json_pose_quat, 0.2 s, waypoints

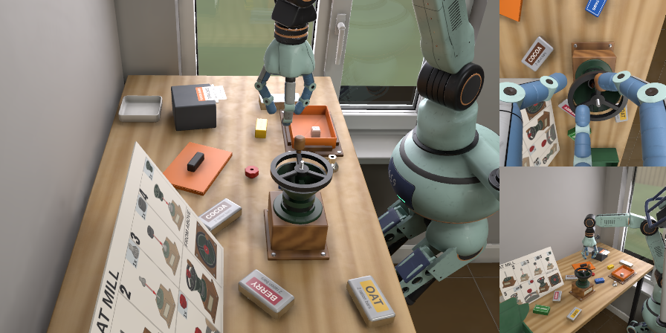R 445 192 257, 0 0 -100, -76 65 0, 39, tips 0 -28 147, 24 14 147, -24 14 146. Base. Camera 725 1061 792, -19 -78 -59, -98 22 3
{"arm": {"position": [0.445, 0.192, 0.257], "rotation": [0.002, 0.416, -0.910, 0.000], "gripper": 0.039, "thumb": [0.000, -0.028, 0.147], "index": [0.024, 0.014, 0.147], "middle": [-0.024, 0.014, 0.146]}, "base": [0.000, 0.000, 0.000]}

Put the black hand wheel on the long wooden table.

{"arm": {"position": [0.435, 0.240, 0.255], "rotation": [0.002, 0.416, -0.909, -0.004], "gripper": 0.040, "middle": [-0.024, 0.014, 0.147]}}
